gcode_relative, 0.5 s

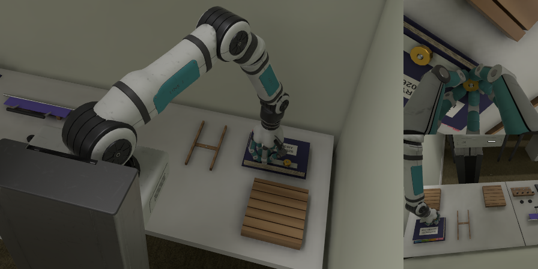R 562 -309 53, 0 0 -100, 32 95 0, 21, tips 0 -17 146, 14 -10 146, 16 10 146, -6 18 146, -18 1 146. Base. Camera -487 -351 1135, 70 18 -69, 27 -96 2

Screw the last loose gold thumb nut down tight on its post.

G91 G1 X0.0 Y-0.3 Z-0.1 A0.3 B0.0 C-55.6 S5.8
M100 (thumb) 1.0 -1.0 0.1
M100 (index) 1.8 1.8 0.3
M100 (middle) -1.2 1.2 0.1
M100 (ring) -2.7 -2.6 -0.8
M100 (little) 0.0 2.3 0.1
